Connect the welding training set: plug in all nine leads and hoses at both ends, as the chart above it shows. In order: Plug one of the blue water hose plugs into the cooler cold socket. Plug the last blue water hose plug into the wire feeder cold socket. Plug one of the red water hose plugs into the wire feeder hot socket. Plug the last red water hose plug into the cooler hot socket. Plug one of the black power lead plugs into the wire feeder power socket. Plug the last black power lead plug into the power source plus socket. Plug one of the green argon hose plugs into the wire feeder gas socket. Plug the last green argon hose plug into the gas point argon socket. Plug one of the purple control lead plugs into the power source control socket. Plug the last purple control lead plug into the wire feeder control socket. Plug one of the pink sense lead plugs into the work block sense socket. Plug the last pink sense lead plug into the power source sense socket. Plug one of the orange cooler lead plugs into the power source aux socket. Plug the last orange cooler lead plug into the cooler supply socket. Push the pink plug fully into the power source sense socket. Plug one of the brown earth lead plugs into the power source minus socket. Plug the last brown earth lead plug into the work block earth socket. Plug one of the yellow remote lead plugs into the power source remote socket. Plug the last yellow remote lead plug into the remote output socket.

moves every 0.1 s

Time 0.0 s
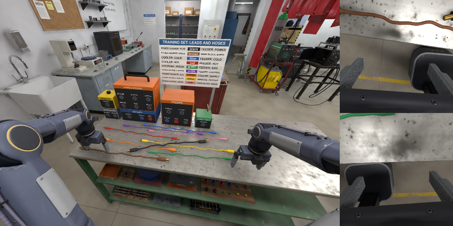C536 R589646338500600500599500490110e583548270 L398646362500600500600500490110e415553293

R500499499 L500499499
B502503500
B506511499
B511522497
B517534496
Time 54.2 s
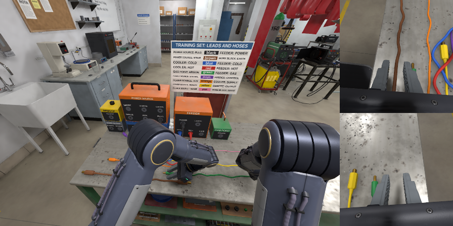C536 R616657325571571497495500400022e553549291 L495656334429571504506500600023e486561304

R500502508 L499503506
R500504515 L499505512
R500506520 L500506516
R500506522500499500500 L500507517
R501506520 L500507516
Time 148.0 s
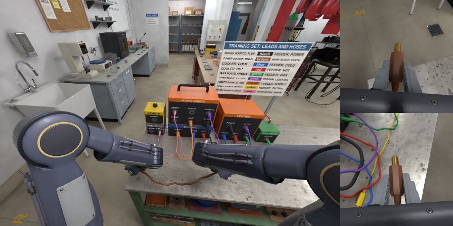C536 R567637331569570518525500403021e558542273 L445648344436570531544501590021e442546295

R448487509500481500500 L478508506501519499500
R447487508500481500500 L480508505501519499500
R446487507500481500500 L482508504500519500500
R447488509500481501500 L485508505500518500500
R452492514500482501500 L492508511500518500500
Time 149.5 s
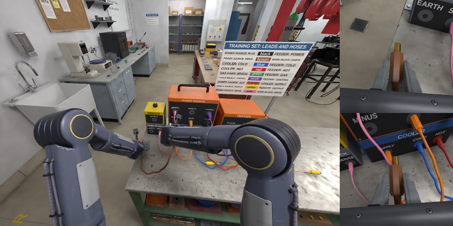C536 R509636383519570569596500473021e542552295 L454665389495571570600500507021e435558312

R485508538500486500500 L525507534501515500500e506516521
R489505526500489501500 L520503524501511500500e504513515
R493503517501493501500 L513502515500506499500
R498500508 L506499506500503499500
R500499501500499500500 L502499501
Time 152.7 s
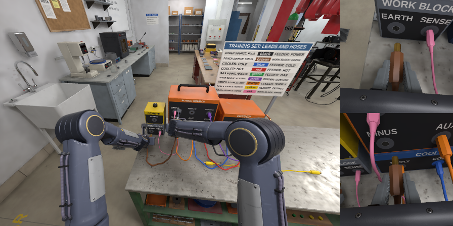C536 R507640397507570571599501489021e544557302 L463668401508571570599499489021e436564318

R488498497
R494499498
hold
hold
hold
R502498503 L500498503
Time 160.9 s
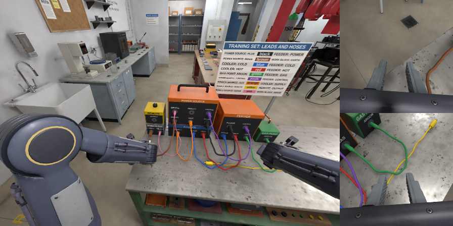C536 R622634339558571539556499417032e577543256 L448646357450571550571501571032e443544291

R556503490500510499500 L509494495500491500500
R554502490500509499500 L509495495500491500500
R555502490500509500500 L509495495500491500497
R555502489501509500500 L509495494500491500500
R555502489501510499500 L510495494500490500500
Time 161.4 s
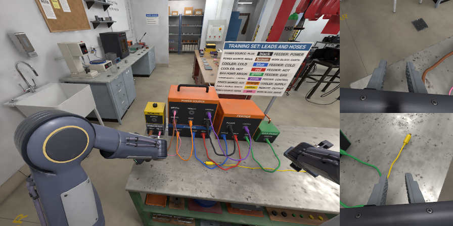C536 R649636335564571529542499409029e579545265 L453643355443571542559501580032e448545293

R554501489500510499500 L511495493500490500500
R555502488500509500500 L511495493500491500500
R554502488500509500500 L511494493500491500500
R554502488500510500500 L511495492500490500500
R551504491500510499500 L511495492500490500500
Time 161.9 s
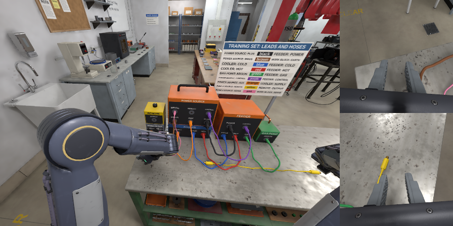C536 R681638328568571516524499403029e588552276 L460640351436571530543501590029e453546295

R547506494501510499500 L510495492500490500500
R540513502501510500500 L507496489500489500500
R531520511500511500497 L503497487500488500500
R519528522500512499500 L499498485500488500500
R510532528500512499500 L497499484500488500500
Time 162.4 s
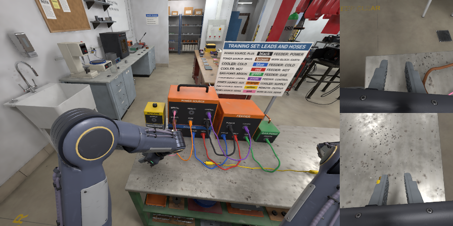C536 R698649334570571502504499400026e599568290 L462639345431571516523501597029e457547296

R505533530500511499500 L496500484501489500500
R503528526500509499500 L496500486500491500500
R501519518501506499500 L496499489500493500500
R500512511501504500500 L497499492500495500500
R500505505500502500500
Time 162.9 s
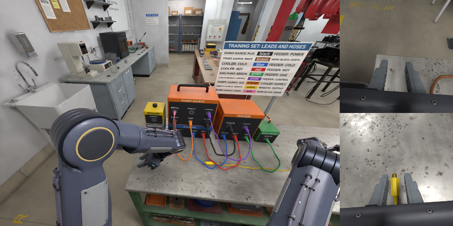C536 R700660344570571494491500400026e602585304 L461639340429570507510500599029e458547295

hold
hold
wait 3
R498498499 L498500499
hold
L498500499
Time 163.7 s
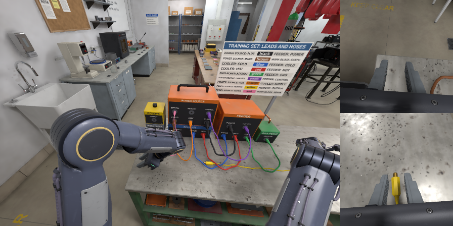C536 R700661344570571493490500400026e602586304 L461639339429570507510500600029e458547295

hold
hold
R499501500
R499505500
R500511501
R500514501
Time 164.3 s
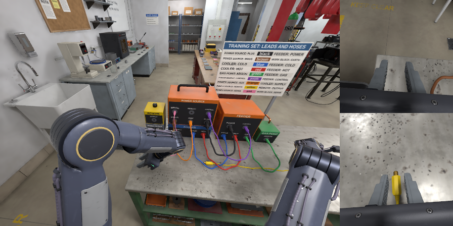C536 R700664345570571493490499400026e603588305 L461639339429570507510500600029e458547296

R500516501501500500500
R500515500
R499514499
R499512500
R499509500
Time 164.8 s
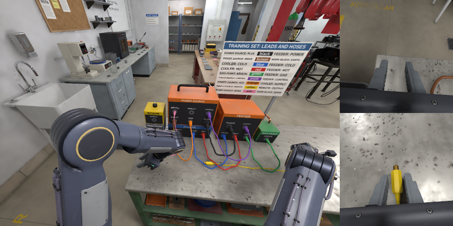C536 R700672345570571493490500400026e604593307 L461639339429570507510500600029e458547295

R499506499
hold
hold
hold
R499499499500500499474
hold
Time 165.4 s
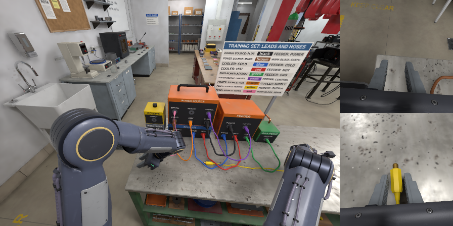C536 R700674345571571493490500400026e604595308 L461639339429570507510500600029e458547296

hold
hold
hold
hold
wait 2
R498493497
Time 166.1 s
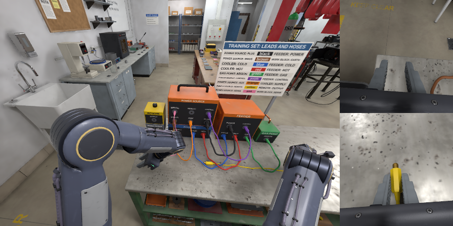C536 R700674345571570493490500400017e604595308 L461639339429570507510500600029e458547295

R498486494
R499480487500500501500
R500477478 L499500500
R499476469500500502500 L500500500500501500500
R495478464501500502500e499468476 L502500501
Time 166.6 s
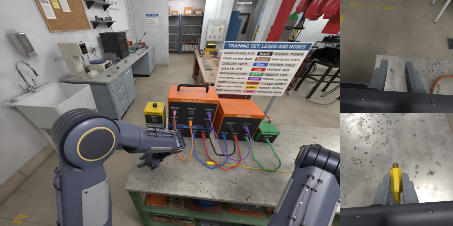C536 R700664335569572494491500400017e603584302 L461639340429570507511500599029e458547296

R487483463501501504500 L508499501500502500500
R477489467500501505500 L514499501500503500500
R464493475500500506500 L521500501500503500500
R453495481500500507500 L526501501500503500500
R447496485501501507500 L529500501501503499500
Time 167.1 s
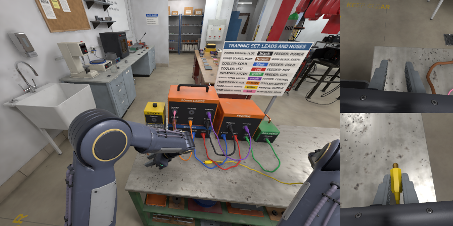C536 R683659321562578494490500400017e596566291 L472639341430570511515501599029e464548297

R445497487501501507500 L530499501501504499497
R444497488500500507500 L530500501500504500500
R445497488500500508500 L530500501500504500500
R443496488500500508500 L531500501500503500500
R446496487500501507500 L530499501500503500500
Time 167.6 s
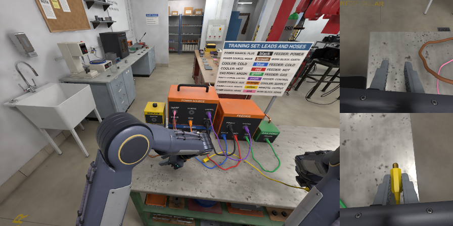C536 R655658315552586495490500400017e585553281 L489639342431570515522500598026e474552298

R451496489500501506500 L526500501500503500500
R458496491500501506500 L522500501500503499500
R471497494500500504500 L515500500
R480498496500500503500 L510499500500501500500
R490499497 L504499500500501500500
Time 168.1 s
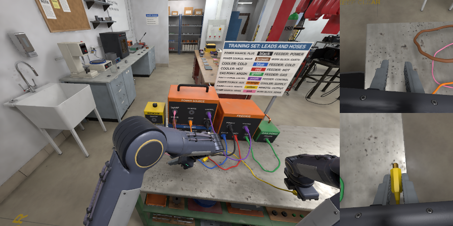C536 R638657312545589495490500401017e580547272 L498639342431570517525501597026e481555299

hold
hold
hold
B500498500
B500492500
B500483500
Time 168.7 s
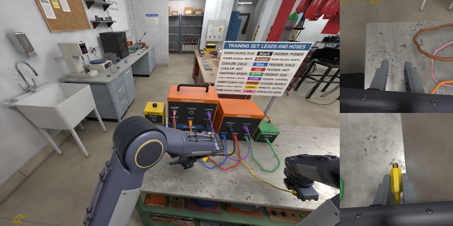C536 R638656312545589495490500401017e580547271 L498639343432571518525500597026e482555299

B500474500
R501500499 B500466500
B500457500
B500450500
B500443500
